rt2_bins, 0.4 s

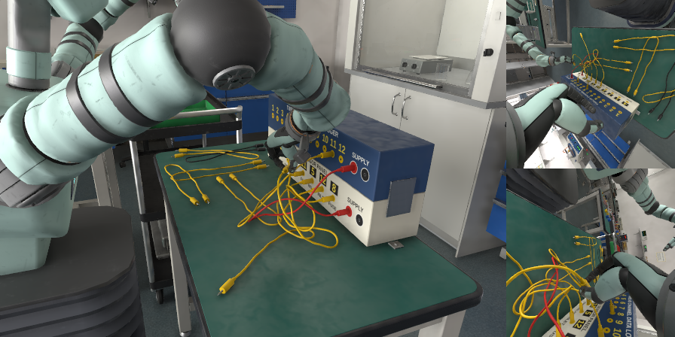R 518 -98 162, 35 26 -90, -52 85 4, 2, tips 13 29 104, 13 50 105, 6 38 54. L 463 349 402, 64 28 -71, 0 93 37, 8, tips 12 -25 104, 13 -54 105, 6 -37 63. Base. Camera 218 -733 458, 31 87 -39, 94 -34 -1

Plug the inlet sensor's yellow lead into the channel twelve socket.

0 148 134 137 128 129 71 255 128 128 128 128 128 128 128 128 128 128 128 128 128 128 128 229 128 128 128 128 128 128 128 128 128 128 128 128
